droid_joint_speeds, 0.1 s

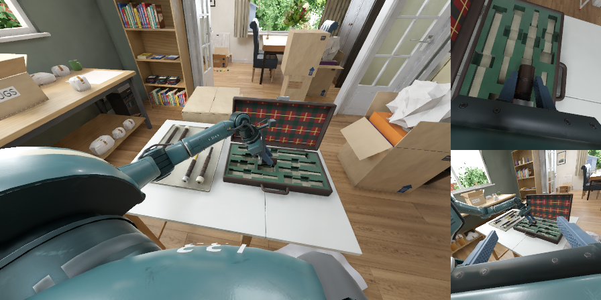R joints -21 37 58 128 -49 81 -48, 296 -319 341, 50 86 -7, 86 -50 6, 110. L joints 46 29 -42 82 -107 71 -39, 567 105 90, 23 -59 -78, -93 -36 0, 31. Torso joints 357. Base. Head 30 43. Camera 101 42 540, 63 37 -68, 50 -86 0

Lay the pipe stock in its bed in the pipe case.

[0.00, 0.00, 0.00, 0.00, 0.00, 0.00, 0.00, 0.00, 0.00, -0.01, -0.01, -0.02, 0.01, 0.00, -0.04, 0.77, 0.000, 0.000, 0.000, 0.00, 0.00, 0.00]
